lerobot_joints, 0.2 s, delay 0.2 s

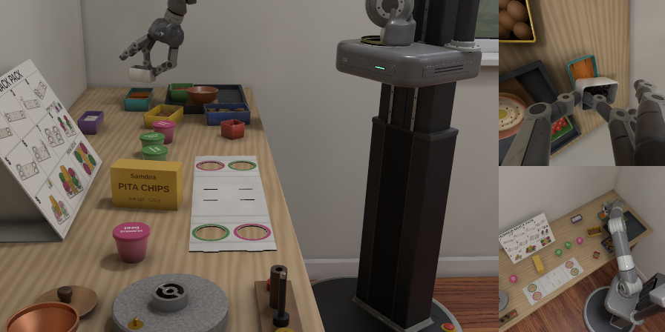R joints 43 54 -32 80 43 41 -58, 421 -669 138, 26 -33 -91, 56 -71 42, 0, tips 0 -13 175, 30 100 175, 0 8 177, -30 103 173. Torso joints 885. Base. Camera 1252 1098 521, -53 -77 -35, -83 56 2
{"j1.pos": 43.2, "j2.pos": 54.1, "j3.pos": -32.0, "j4.pos": 80.5, "j5.pos": 43.4, "j6.pos": 40.8, "j7.pos": -58.1, "grip.pos": 0, "thumb_x.pos": 0.0, "thumb_y.pos": -12.7, "thumb_z.pos": 174.7, "index_x.pos": 30.3, "index_y.pos": 99.7, "index_z.pos": 174.8, "middle_x.pos": 0.0, "middle_y.pos": 7.8, "middle_z.pos": 177.0, "ring_x.pos": -30.3, "ring_y.pos": 103.2, "ring_z.pos": 173.1, "t1.pos": 885.3, "forward.pos": 0.0, "left.pos": 0.0, "turn_left.pos": 0.0}

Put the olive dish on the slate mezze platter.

{"j1.pos": 57.4, "j2.pos": 47.8, "j3.pos": -23.5, "j4.pos": 88.6, "j5.pos": 44.1, "j6.pos": 41.3, "j7.pos": -81.9, "grip.pos": 0, "thumb_x.pos": 0.0, "thumb_y.pos": 9.5, "thumb_z.pos": 163.4, "index_x.pos": 30.3, "index_y.pos": 99.5, "index_z.pos": 174.9, "middle_x.pos": 0.0, "middle_y.pos": -26.0, "middle_z.pos": 156.0, "ring_x.pos": -30.3, "ring_y.pos": 103.7, "ring_z.pos": 172.8, "t1.pos": 885.1, "forward.pos": 0.0, "left.pos": 0.0, "turn_left.pos": 0.0}
